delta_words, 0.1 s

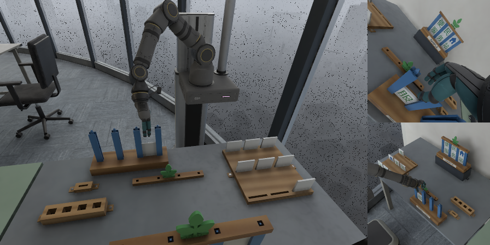R -134 456 598, 0 100 -4, 21 -4 -98, 31, tips 13 17 105, 18 61 106, 3 60 106. Base. Camera 625, 1 57 82, 100 -2 0

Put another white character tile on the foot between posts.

R right 22 up 48 near 2 tipaway 0 open 1t500500500i500500499m500501500 B500500500
